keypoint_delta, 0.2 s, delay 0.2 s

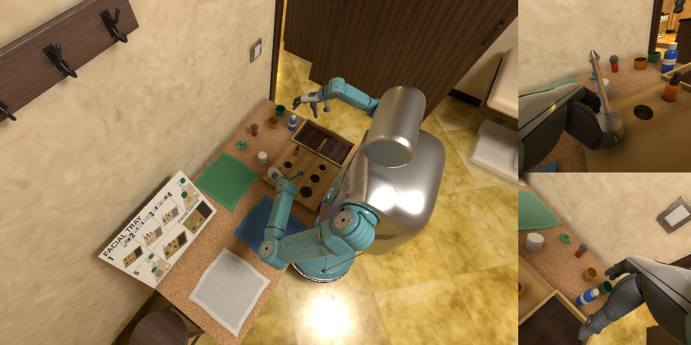R 242 1019 875, 0 100 0, -88 0 48, 96, tips 15 -12 123, 21 106 124, 4 106 125. L 118 1169 602, 31 86 39, 78 0 -63, 45, tips 15 -16 124, 21 -76 126, 4 -75 125. Base. Camera 1223, 1 89 46, 100 -1 0

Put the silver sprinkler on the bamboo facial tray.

R500500500 L500500499494500505506500496t499500500i500499500m500499500
